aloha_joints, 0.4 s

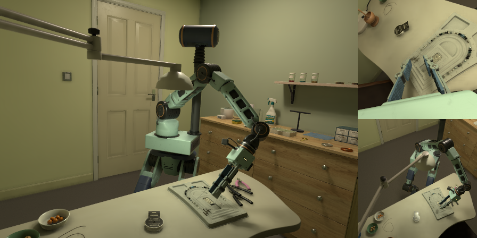R joints -58 49 3 84 -43 68 -25, 436 365 832, 43 -47 -77, -88 -41 -24, 41. Torso joints 279. Camera 1239 474 1232, -93 -31 -17, -33 94 5
[-1.011, 0.859, 0.057, 1.468, -0.756, 1.193, -0.439, 0.29, 0.279]

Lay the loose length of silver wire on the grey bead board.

[-1.046, 0.810, 0.081, 1.407, -0.721, 1.310, -0.479, 0.42, 0.279]
